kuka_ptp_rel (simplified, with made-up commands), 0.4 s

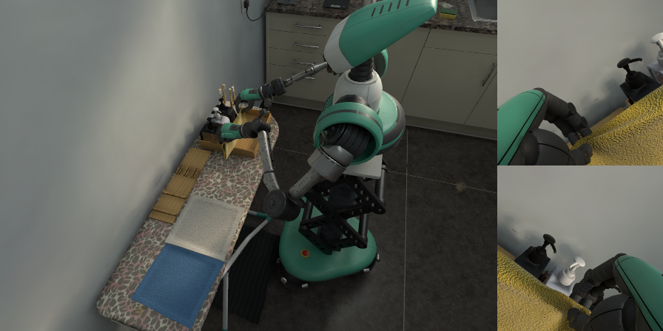R joints 30 56 -50 125 4 -59 67, 497 -158 932, 36 7 -93, 93 5 37, 1, tips 17 43 122, 23 59 125, 6 59 125, -10 43 56, -22 42 51. L joints 36 33 -58 117 -5 -73 64, 500 41 931, 36 -6 -93, -93 5 -36, 3, tips 16 -42 122, 24 -60 125, 5 -60 125, -10 -43 56, -22 -42 51. Torso joints 308. Base. Camera 75 925 1903, 23 -61 -76, -95 -30 -5

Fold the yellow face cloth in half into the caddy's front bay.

R: PTP_REL {A1 -7.45, A2 10.36, A3 4.77, A4 -1.13, A5 -7.43, A6 13.22, A7 8.97}
R: GRIP(0.0)
L: PTP_REL {A1 1.43, A2 -9.98, A3 -5.62, A4 -7.16, A5 -11.26, A6 -0.52, A7 4.12}
L: GRIP(0.0)
SET_torso({t1 0.8})
